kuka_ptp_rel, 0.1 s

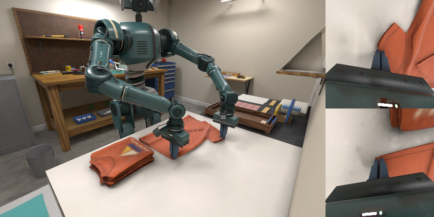R joints 57 34 -85 77 -115 71 -42, 480 -193 15, 0 0 -100, -100 2 0, 4. L joints 70 9 -106 43 -90 62 -52, 560 109 15, 0 0 -100, -100 0 0, 2. Torso joints 500. Base. Camera 821 -625 430, -65 68 -35, 72 69 1

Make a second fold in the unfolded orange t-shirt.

R: PTP_REL {A1 0.11, A2 0.13, A3 0.04, A4 0.18, A5 0.07, A6 0.13, A7 0.00}
R: GRIP(0.0)
L: PTP_REL {A1 0.31, A2 0.36, A3 -0.02, A4 0.73, A5 -0.05, A6 0.16, A7 0.33}
L: GRIP(0.0)
